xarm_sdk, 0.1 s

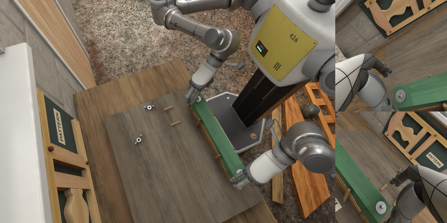R 441 7 179, 0 0 -100, 95 32 0, 104, tips 9 -10 133, 26 109 136, 7 113 135, -11 44 71. L 442 356 179, 0 0 -100, -96 -29 0, 98, tips 9 8 134, 24 -108 136, 7 -105 136, -11 -43 71. Base. Camera 719 318 835, -16 -40 -90, -92 39 -1
right.set_servo_cartesian([440.8, 6.6, 179.3, 179.9, 0.0, 109.0])
right.set_gripper_position(850)
right.move_thumb(8.7, -10.4, 132.8)
right.move_index(25.5, 109.1, 135.9)
right.move_middle(6.7, 113.0, 135.3)
right.move_ring(-10.8, 43.8, 71.3)
left.set_servo_cartesian([442.2, 355.6, 178.8, 180.0, 0.1, -72.9])
left.set_gripper_position(805)
left.move_thumb(9.1, 7.6, 133.5)
left.move_index(24.5, -108.3, 136.1)
left.move_middle(6.6, -105.2, 135.6)
left.move_ring(-10.8, -43.4, 70.9)
base.move(0.0, 0.0, 0.0)

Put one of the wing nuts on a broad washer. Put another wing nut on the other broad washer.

right.set_servo_cartesian([440.9, 6.6, 179.3, 180.0, 0.0, 109.0])
right.move_thumb(8.2, -9.8, 132.6)
right.move_index(25.9, 112.7, 134.6)
right.move_middle(6.4, 112.7, 134.7)
right.move_ring(-10.9, 44.1, 70.8)
left.set_servo_cartesian([442.1, 355.4, 178.7, 180.0, 0.1, -72.9])
left.set_gripper_position(846)
left.move_thumb(9.0, 9.4, 133.0)
left.move_index(25.1, -111.6, 134.9)
left.move_middle(7.1, -112.3, 135.4)
left.move_ring(-10.8, -43.4, 71.0)
base.move(0.1, 0.1, 0.0)
